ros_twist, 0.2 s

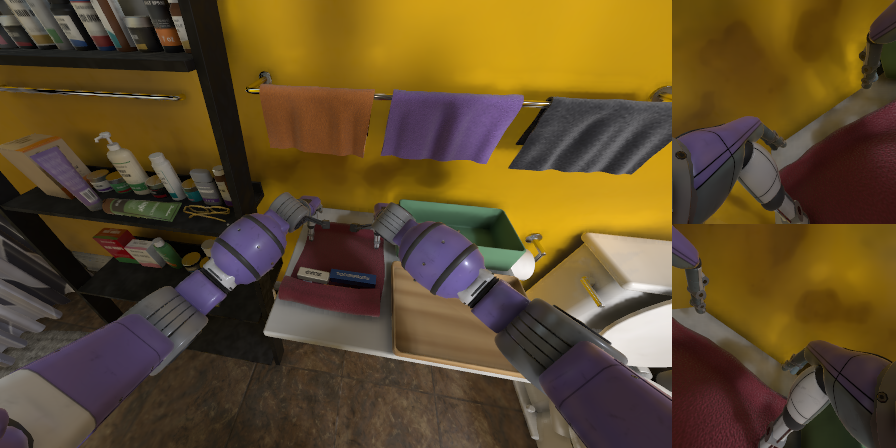R 669 -37 36, 22 0 -98, 98 0 22, 95, tips 15 -9 124, 24 99 126, 7 103 125, -10 40 66. L 669 161 35, 22 0 -98, -98 0 -22, 94, tips 15 9 124, 24 -98 127, 7 -103 125, -10 -40 66. Base. Head 9 45. Camera 174 13 534, 70 11 -70, 16 -99 0

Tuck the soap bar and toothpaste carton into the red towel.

right_twist: {linear: {x: -0.001, y: 0.002, z: 0.002}, angular: {x: 0.01, y: 0.03, z: 0.00}}
right_gripper: {position: 0.096}
right_thumb: {thumb_x: 0.000, thumb_y: 0.000, thumb_z: 0.000}
right_index: {index_x: 0.000, index_y: 0.000, index_z: 0.000}
right_middle: {middle_x: 0.000, middle_y: 0.000, middle_z: 0.000}
right_ring: {ring_x: 0.000, ring_y: 0.000, ring_z: 0.000}
left_twist: {linear: {x: -0.001, y: -0.003, z: 0.006}, angular: {x: 0.00, y: 0.03, z: 0.00}}
left_gripper: {position: 0.096}
left_thumb: {thumb_x: 0.000, thumb_y: 0.000, thumb_z: 0.000}
left_index: {index_x: 0.000, index_y: 0.000, index_z: 0.000}
left_middle: {middle_x: 0.000, middle_y: 0.000, middle_z: 0.000}
left_ring: {ring_x: 0.000, ring_y: 0.000, ring_z: 0.000}
cmd_vel: {linear: {x: 0.000, y: 0.000}, angular: {z: 0.00}}
head: {pan: 0.00, tilt: 0.00}
